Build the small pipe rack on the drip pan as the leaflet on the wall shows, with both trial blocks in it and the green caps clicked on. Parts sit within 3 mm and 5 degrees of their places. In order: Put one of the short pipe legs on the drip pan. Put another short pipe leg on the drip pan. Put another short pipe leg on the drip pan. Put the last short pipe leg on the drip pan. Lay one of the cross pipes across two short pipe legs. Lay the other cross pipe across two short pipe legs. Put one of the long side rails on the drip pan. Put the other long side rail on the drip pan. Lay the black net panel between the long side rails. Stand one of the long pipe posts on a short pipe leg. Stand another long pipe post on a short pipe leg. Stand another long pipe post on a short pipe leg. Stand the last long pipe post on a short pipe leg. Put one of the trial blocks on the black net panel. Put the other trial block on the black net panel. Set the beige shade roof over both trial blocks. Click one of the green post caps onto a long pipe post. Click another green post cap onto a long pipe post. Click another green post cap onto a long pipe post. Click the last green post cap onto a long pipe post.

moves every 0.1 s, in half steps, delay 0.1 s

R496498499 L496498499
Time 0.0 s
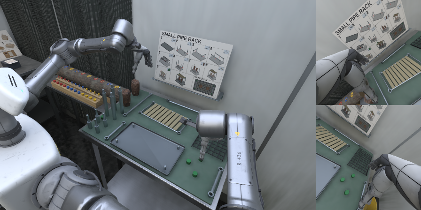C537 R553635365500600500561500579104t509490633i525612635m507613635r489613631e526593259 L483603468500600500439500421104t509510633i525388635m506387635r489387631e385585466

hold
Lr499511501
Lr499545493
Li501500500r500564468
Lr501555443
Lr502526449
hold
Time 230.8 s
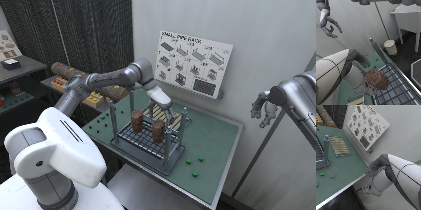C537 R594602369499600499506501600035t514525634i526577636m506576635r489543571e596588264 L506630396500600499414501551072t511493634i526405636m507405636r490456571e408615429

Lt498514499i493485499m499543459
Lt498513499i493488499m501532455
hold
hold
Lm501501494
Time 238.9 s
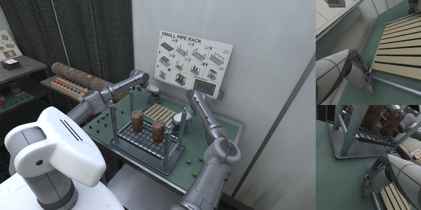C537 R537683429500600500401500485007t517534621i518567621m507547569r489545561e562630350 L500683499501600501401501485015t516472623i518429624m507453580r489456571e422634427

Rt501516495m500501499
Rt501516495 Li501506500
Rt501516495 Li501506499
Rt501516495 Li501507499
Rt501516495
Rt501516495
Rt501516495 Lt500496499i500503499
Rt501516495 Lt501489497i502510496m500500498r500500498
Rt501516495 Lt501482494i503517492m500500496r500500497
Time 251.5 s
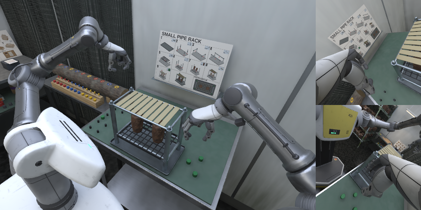C537 R543629368500600500403500523044t514520634i526583636m507577636r489544571e599603289 L455602455500600499413500451020t516475622i517424624m507453580r489457571e363598416

R515604495502506500500t500498500i500499500m500499500e509548477
R517606496500506500500t500500501i500497500e507546479
R517598496t500503500i500498500m500499500e506544485 Le502500500
R515584495t501515497i499493499m500493498r500500498
R509560496502502500500t500502500i500498500m500501500r500499500 L498496498
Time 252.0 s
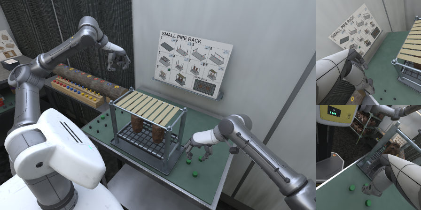C537 R547656367500600499404500528037t514523634i526577636m507575635r489544571e601615282 L454602456500600499413500451020t516474622i517424624m507453580r489457571e363598416

R505536497i500499500r500500501
R502514498m500504501r500500501
R500504498500500498500
hold
hold
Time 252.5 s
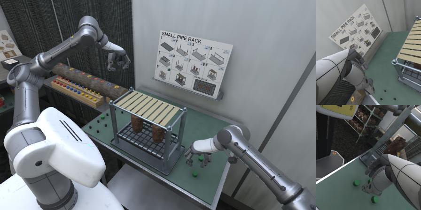C537 R549667367499600500404500529033t515526634i525575635m507575635r489543572e602620281 L454601456500600500413500451020t516475622i517424624m507453580r489457571e363597416

hold
hold
hold
R498496500
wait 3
R499518487
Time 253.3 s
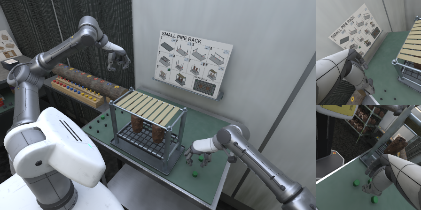C537 R549667367500600500404500529033t514526635i525575635m507575635r489543571e602620281 L454601456500600500413500451020t516475622i517424624m507453580r489457571e363597416

R497536479
R497542479
R499542485
R498534491
R497524495
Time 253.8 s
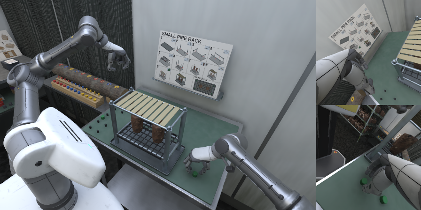C537 R549677364500600500404500529033t514526635i525575635m507575635r489543571e602623278 L454601456500600500413500451020t516475622i517424624m507453580r489457571e363597416

R498510500
hold
R500500498
Rt501504500i500499500m500498500
Rt501507500i500496500m500495500
R498498498
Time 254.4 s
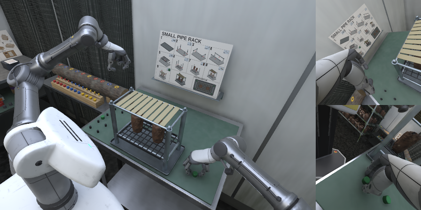C537 R549679364500600500404500529032t515526635i525575635m507575635r489543571e602625277 L454601456500600500413500451020t516475622i517424624m507453580r489457571e363597416

Rt501506500i500496500m500495500
Rt501505500i500496500m500495500
Rt501505500i500496500m500495500
Rt501505500i500496500m500495500
Rt500500499i500501500m500495500
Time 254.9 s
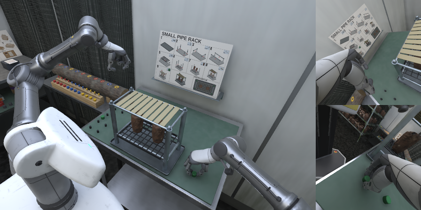C537 R549679364500600500404500529017t516535635i526569635m507567635r489543571e602625277 L454601456500600500413500451020t516474622i517424624m507453580r489457571e363597416

Rt500505498i500499499m500498499
Rt501511497i499496499m500497498r500500497
Rt501512497i499495499m500497498
Rt501509498i499496499r500500497
Rt501509498i499495499m499495498r500500497
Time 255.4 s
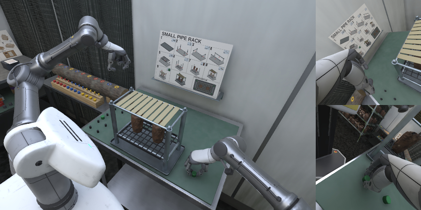C537 R549679364500600500404500529014t516537634i525569635m507566635r489543569e602625277 L454601456500600500413500451020t516474622i517424624m507453580r489457571e363597416

Rt501509497r500500497
Rt501510497r500500497
R500494498t501510497i500494498r500501497
R500476498t500510497r500501497
R498452500t500510497i499494498r500501497e503474503
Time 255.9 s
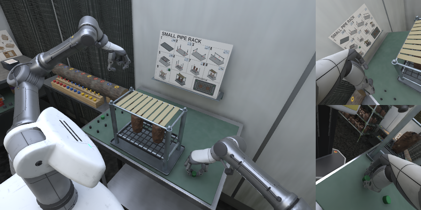C537 R549679364500600500404500529013t516538634i525569636m506565635r489544565e602625277 L454601456500600500413500451020t516474622i517424624m507453580r489457571e363597416

R490426500t500510497m500495498r500501497e498462510
R484406500500496500500t500511497e498460516
R479396501500494500500t500512496i499494498r500501498e497458522
R475394502500494502500t500513496i499493498m500494497r500502499e495458530
R471394502500494502500t500513496e493458531
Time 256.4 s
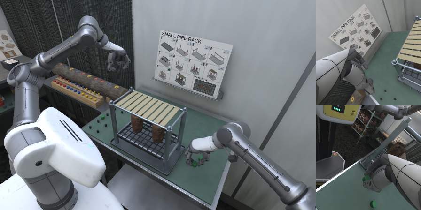C537 R546658364500600501404500527013t516538634i526568635m506565635r489545561e602615279 L454601456500600500413500451020t516474622i517424624m507453580r489457571e363597416

R471394502500494500500t500512496r500501500
R472394504500494500500t500512496
R470394504500492500500t500512496
R467396503498492500500t500512496
R458400505498490502500t500512496e480450551
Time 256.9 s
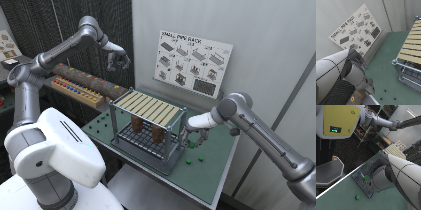C537 R539633365500600501402500522012t516538634i526568635m506565635r489547560e599603288 L454601456500600500413500451020t516474622i517424624m507453580r489457571e363597416

R447408508500488502500t500512496e476454558
R435416508500486500500t500512496e473462566
R428440508500484500500t499512496e470472569
R430460511500484500500t499512496e469476565
R449478507500490500500t499512496
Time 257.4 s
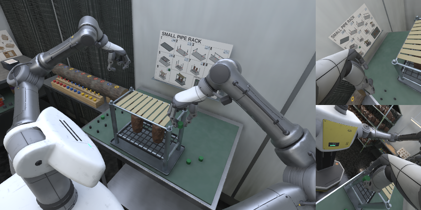C537 R523607368500600500400500509013t516538634i526568635m506565635r489547560e592591304 L454601456500600500413500451020t516474622i517424624m507453580r489457571e363597416

R469490501t499512496
R488496497502498502500t499512496
Rt499512496
Rt499512496
Rt499512496
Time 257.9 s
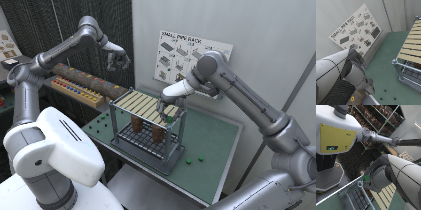C537 R515604369500600500400500503013t516538634i526568635m506565635r489547560e589589310 L454601456500600500413500451020t516475622i517424624m507453580r489457571e363597416

R498498498t499512496
Rt499512496
R503506497500500502500t499512496i499493498
R507522497499500504500t499512496
R507530497499500504500t498512496
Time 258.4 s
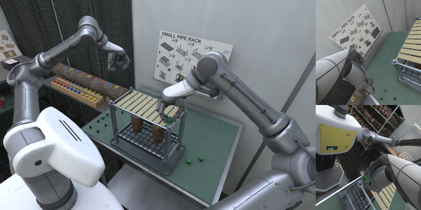C537 R515605369499600500400499504012t516538634i526568635m506565635r489547560e589589310 L454601456500600500413500451020t516475622i517424624m507453580r489457571e363597416

R505530497t498512496
R502524498t498512496m500495498
R500520498t498512496
R499516496t498512496
R499512496t498512496
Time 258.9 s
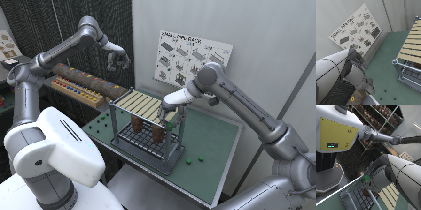C537 R516612370497600499400497504012t516538634i526568635m506565635r489547560e591594309 L454601456500600499413500451020t516475622i517424624m507453580r489457571e363597416

R501508496t498512496
Rt498512496
R501502496t498512496
Rt498512496
Rt498512496
Rt498512496
Rt498512496i498492498
Rt499506498i499496499m500497499
Rt500501500i501500500m500499500
Rt500499500i500501500m500501500
Ri500501500
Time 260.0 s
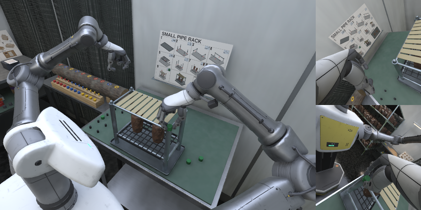C537 R516614370497600500400497504014t516537634i526568635m506565635r489547560e592595309 L454602456500600499413500451020t516474622i517424624m507453580r489457571e363597416

Rt500499500i500501500m500502500
Ri500502500
R501498496t499495500i500505500m500506500
Rt499493500i500507500m500508500r500498505
Rt499493500i500505500
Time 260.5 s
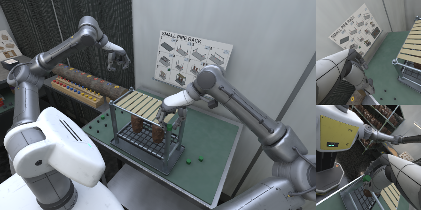C537 R516614370497600499400497504022t516533634i526572635m506569635r489547560e592596309 L454602456500600499413500451020t516475622i517424624m507453580r489457571e363597416

Ri500501500m501503500r500499506
Rr500499506
Ri499498500r500499505
R500498498r500499504
Rr500499502
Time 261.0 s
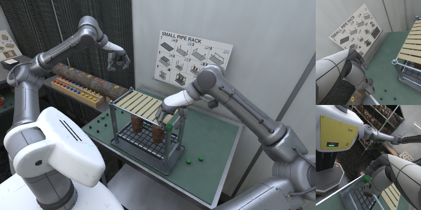C537 R516614370497600500400497504030t515528634i526575635m507574635r489544570e592596309 L454601456500600500413500451020t516474622i517424624m507453580r489457571e363597416

hold
R501496496
R501490496
R499478496e496486501
R500472498
R503472497
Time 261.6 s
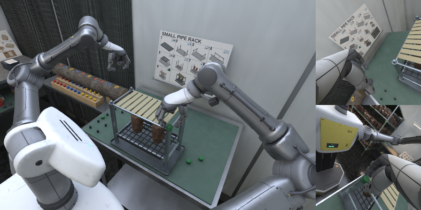C537 R516612370497600499400497504030t515528634i525574635m507574635r489543571e591594309 L454602456500600499413500451020t516475622i517424624m507453580r489457571e363597416

R507480495
R515488495500500498500
R521496497501500496500
R519500496501500496500
R515502495
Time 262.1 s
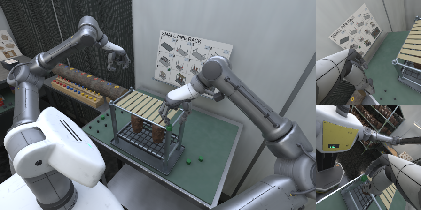C537 R520607369499600500400499504030t515528634i525574635m507574635r489543571e591592308 L454601456500600499413500451020t516474622i517424624m507453580r489457571e363597416

R509504496500500498500
R503508497
R500512498
R500516498
R500522498
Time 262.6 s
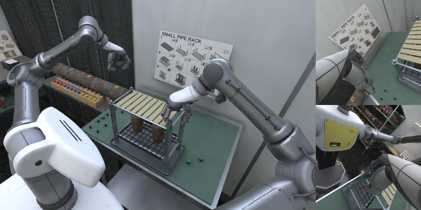C537 R521610369500600500400500504030t515528634i525574635m507574635r489543571e592593307 L454601456500600500413500451020t516474622i517424624m507453580r489457571e363597416

R501530496m500500501
R502536498
R504538499i501504502m500503502
R506540499i502506503m500506503
Ri502508504m500508504
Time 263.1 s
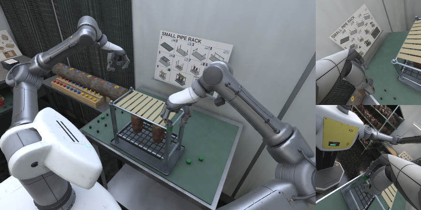C537 R520611369498600501400498504024t515528634i525568632m507568632r489543571e592595306 L454601455500600500413500451020t516474622i517424624m507453580r489457571e363597416

Ri502509505m500509505
Ri502510505m500510505
Ri502512505m500511505
Ri503512504m500511505
R508534500i503513504m500512505
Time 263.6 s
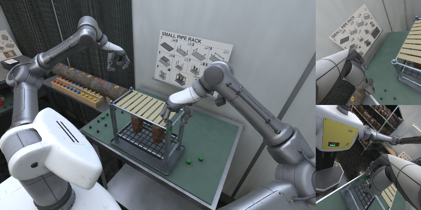C537 R520610369497600501400497504026t515528634i525570634m507570634r489543571e592595306 L454601455500600500413500451020t516475622i517424624m507453580r489457571e363597416

R506512499i503513504e497494503
R506492499i503512503m500511504e493480505
R506476499499502494500
R514470501501506494500i500500499m500503501
R539488511501516496500i498493498m500494498
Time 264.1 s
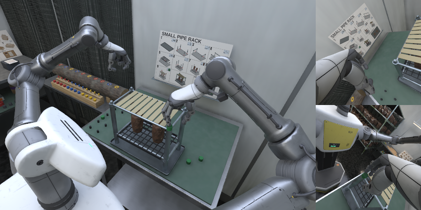C537 R522607370499600500400499505039t515528634i528583638m507582639r489543571e592592306 L455602456500600499413499451020t516474622i517424624m507453580r489457571e363597416

R563520522500526498500t500498500m500493497
R577546532500530500500
R580564535500530500500
R575574531500530500500i500499499e517532469
R564580527502526498500
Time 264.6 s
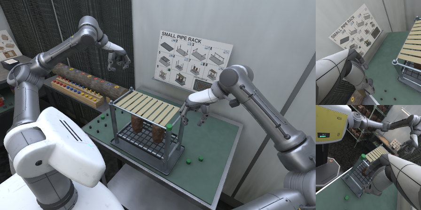C537 R540617378500600499404500529033t515526634i526576636m507576636r489543571e595596300 L455601456500600499413500451020t516474622i517424624m507453580r489457571e363597416

R551590520502522498500
R542598516502518498500
R538600515502514498500
R534602514500514500500e509548490
R532602513500514500500e507544489
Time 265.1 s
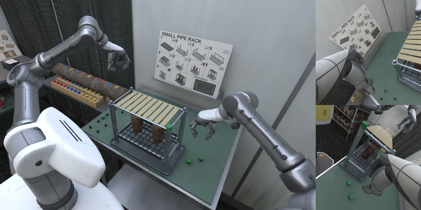C537 R553642384500600500411500546033t515526634i526575635m507576636r489543571e599608293 L454601456500600500413500451020t516475622i517424624m507453580r489457571e363597416

R532598511502512498500e505546495
R529588509502508498500e503544495
R523570507e501532504
R513546505
R507524504
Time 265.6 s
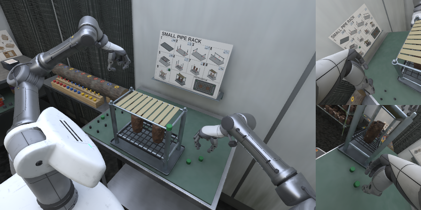C537 R561665387500600500415500552033t515526634i526575635m507576636r489543571e600618291 L454601456500600500413500451020t516474622i517424624m507453580r489457571e363597416

R502510498500502500500
hold
hold
R498498498
R497504495
R494520488
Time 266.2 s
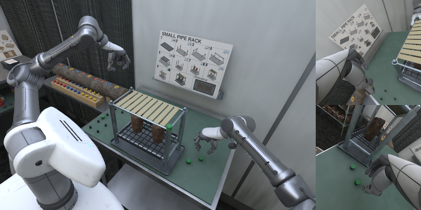C537 R561667387500600500415500553033t515526634i526575635m507576636r489543571e600620291 L454601456500600500413500451020t516474622i517424624m507453580r489457571e363597416

R492536482502498498500
R494542482
R495538487500500500500
R497530493
R498518498
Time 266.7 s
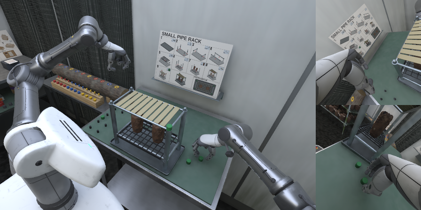C537 R560676384501600500415500553033t515526634i526575635m507576636r489543571e601624288 L454601456500600500413500451020t516474622i517424624m507453580r489457571e363597416

R498508500
hold
hold
Rt500502500i500498500m500497500
Rt501505500i500496500m500494500
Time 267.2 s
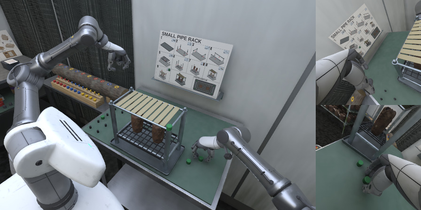C537 R560679384500600500415500553033t515526634i526575635m507576636r489543571e601625288 L454601456500600500413500451020t516474622i517424624m507453580r489457571e363597416

hold
Rt501504500i500496500m500494499
Rt501504500i500496500m500494499
Ri500496500m500495500
Rt501504500i500496500m500496500
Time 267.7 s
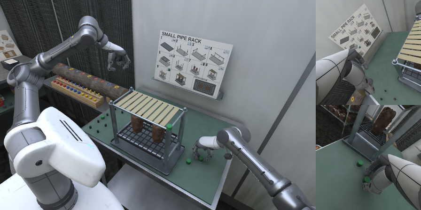C537 R560679384500600500415500553021t515532634i526569635m507567635r489543571e601625288 L454601456500600500413500451020t516474622i517424624m507453580r489457571e363597416

Rt500499500i500496500m500501500
Ri500496500
Ri500496500
Ri500495500
Rt500503500i499500500m500499500
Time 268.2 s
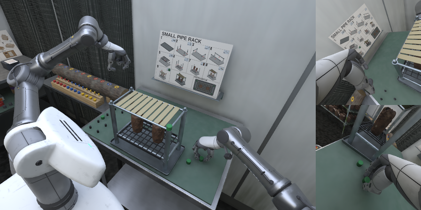C537 R560679384500600500415500553018t515531634i526563635m507567635r489543571e601625288 L454601456500600500413500451020t516474622i517424624m507453580r489457571e363597416

Rt501508498i499499499m500497499r500500499
Rt501509498r500500497
Rt501507498i500497499m500497499
Rt500507499i499495499m500496499r500500497
Rt500508498i499494498m500495498r500500497
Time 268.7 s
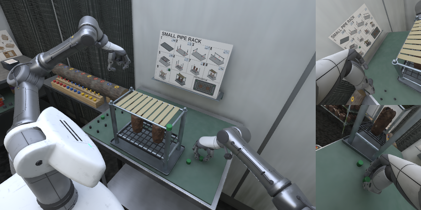C537 R560679384500600500415500553015t516534634i526564635m507566635r489543568e601625288 L454601456500600500413500451020t516475622i517424624m507453580r489457571e363597416

Rt500509498r500500497
Rt500510497m499495498r500500497
R500490498t500511497i499495499r500501497
R500470498t500511497r500501497
R497444497500502500500t500511497m500495498r500501497
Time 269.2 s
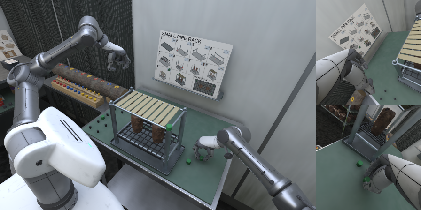C537 R560678384500600500415500553014t516534634i526563635m507565635r489544564e601625288 L454601456500600500413500451020t516474622i517424624m507453580r489457571e363597416

R490418500500506500500t500511497i499494498
R485400505500512500500t500511497r500501498e498448510
R481392510500516500500t500511497
R477390511500518500500t500511497r500502499
R475392511500520500500t500511497m500494498
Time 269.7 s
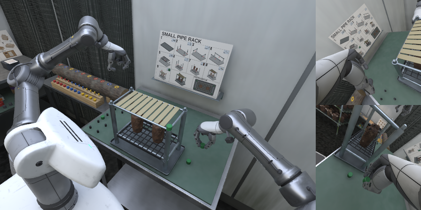C537 R557653386501600500421500561014t516534634i526562635m507565635r489545561e600614289 L454601456500600500413500451020t516474622i517424624m507453580r489457571e363597416

R477392509500520500500t500512497
R477392509500520500500t500512497e488444518
R475392511500522500500t500512497
R470394514502524500500t500512497
R465400517502528500500t500513496i499494498
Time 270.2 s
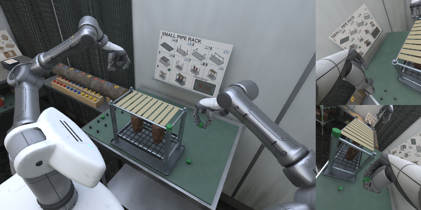C537 R550624389501600500434501575013t516534634i526562635m507565635r489547560e598599293 L454601456500600500413500451020t516475622i517424624m507453580r489457571e363597416

R463414518500532500500t500513496
R459432519500536500500t499513496
R456454521502538500500t499513496m499493497
R458472521502536500500t499513496e480464526
R463484518502532500500t499513496
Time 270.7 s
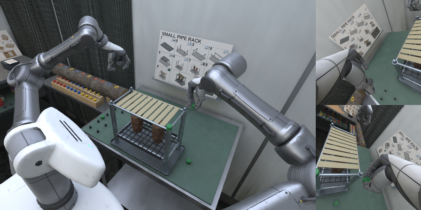C537 R539606396501600500462500592013t516535634i526562635m507565635r489547560e592586300 L454602456500600500413500451020t516474622i517424624m507453580r489457571e363597416

R470490514502524500500t499513496
R477494509500514500500t499513496
R484494507500506500500t499513496
Rt499513496
Rt499513496
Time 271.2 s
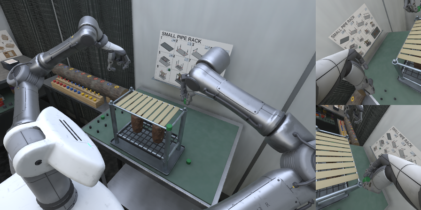C537 R533604399501600500477500597013t516535634i526562635m506565635r489547560e588581306 L454602456500600500413500451020t516474622i517424624m507453580r489457571e363597416

Rt499513496
Rt499513496
Rt499513496
Rt498513496
Rt498513496
Rt498513496
Rt498513496
Rt498513496
Rt498513496
R501500496t498513496
R501510496503500503500t498513496
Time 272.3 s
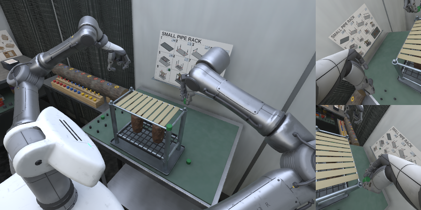C537 R533604399501600500476500597013t516535634i526562635m506565635r489547560e588581306 L454602456500600499413500451020t516474622i517424624m507453580r489457571e363597416

R501524496505500503500t498513496
R501530494505500503500t498513496
R501528494t498513496
R501522496t497513496
R500518498t497513496
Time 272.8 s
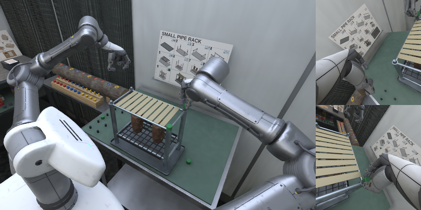C537 R533611399499600503477496597013t516535634i526562635m506565635r489547560e590585304 L454601456500600499413500451020t516475622i517424624m507453580r489457571e363597416

R498514498t497513496
R498512498t497513496
R500508498t497513496
Rt497513496
Rt497513496
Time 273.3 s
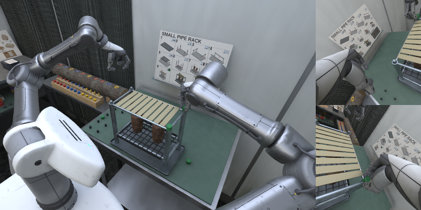C537 R533613399499600504477496597013t516534634i526562635m506565635r489547560e591587304 L454601456500600500413500451020t516475622i517424624m507453580r489457571e363597416

Rt497513496m500494498
R501504496t497513496
Rt497513496
Rt497511497i499495498m500495498
Rt499505499i500498499m500498499
Rt500499500i500501500m499500500
Rm500501500
Rt500499500i500501500
Ri500501500m500501500
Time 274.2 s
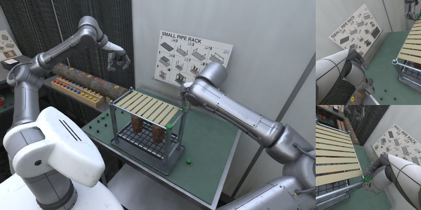C537 R533614399499600503477496597016t516533634i526563635m506566635r489547560e591587304 L454602456500600499413500451020t516474622i517424624m507453580r489457571e363597416

Rt500498500i500503500m500502500
Rt499494500i500507500m500507500r500499502
Rt499493500i500509500m500507500r500499505
Rt499496500i500508500m500505500r500499506
Rt500499500r500499506
Rt500501500r500499505
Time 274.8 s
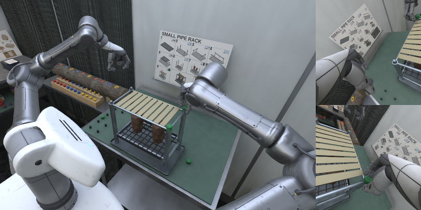C537 R533614399499600503477497597031t515526634i526572635m506574635r489546565e591587303 L454601456500600500413500451020t516474622i517424624m507453580r489457571e363597416

Rr500498504
Rt500501500r500499503
R500496498r500499502
hold
R499494496
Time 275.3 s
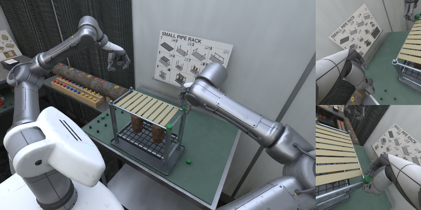C537 R533614399499600503477497597030t515527634i526574635m506574635r489544571e591587304 L454601456500600500413500451020t516475622i517424624m507453580r489457571e363597416

R499486496
R501476496
R501472496
R502474492498500500500
R504482484
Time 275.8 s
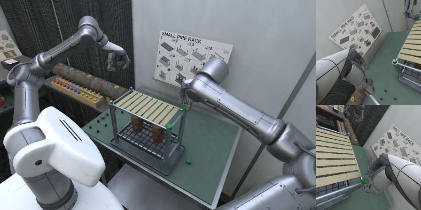C537 R533610399499600503476496597030t515528634i526574635m506574635r489543571e590585304 L454601456500600500413500451020t516474622i517424624m507453580r489457571e363597416

R505492477498500500500
R508498473496500499500
R508500475
R504502481498500498500
R503504488
